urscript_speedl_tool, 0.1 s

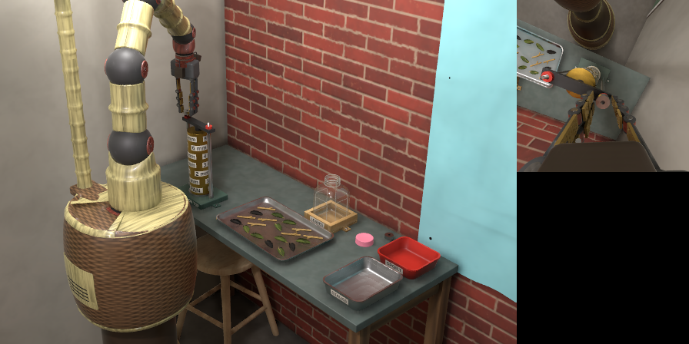R -259 950 2415, 0 100 0, -91 0 42, 37. Base. Camera 2046, 0 45 89, 100 0 0

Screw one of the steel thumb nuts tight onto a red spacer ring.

speedl(in_tool([0.000, 0.000, 0.000, 0.00, 0.00, 0.00]), a=5)
rq_move(209)
set_base([0.000, 0.000, 0.00])
